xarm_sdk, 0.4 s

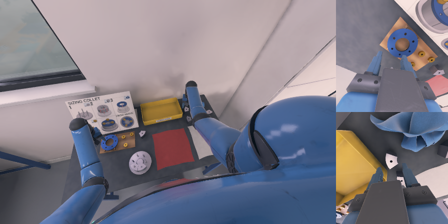R 610 -414 86, -1 0 -100, -52 -85 0, 56. L 551 271 117, 0 0 -100, 30 -95 0, 54. Base. Camera 98 -28 876, 54 -22 -81, -38 -92 0
right.set_servo_cartesian([610.2, -413.8, 85.8, 179.8, 0.4, -31.3])
right.set_gripper_position(506)
left.set_servo_cartesian([551.1, 271.0, 117.0, -180.0, 0.0, 17.4])
left.set_gripper_position(487)
base.move(0.0, 0.0, 0.0)

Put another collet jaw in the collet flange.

right.set_servo_cartesian([618.6, -417.7, 84.0, 179.9, 0.0, -32.3])
left.set_servo_cartesian([562.1, 279.8, 116.9, -180.2, -0.3, 13.8])
base.move(0.0, -0.3, 0.0)
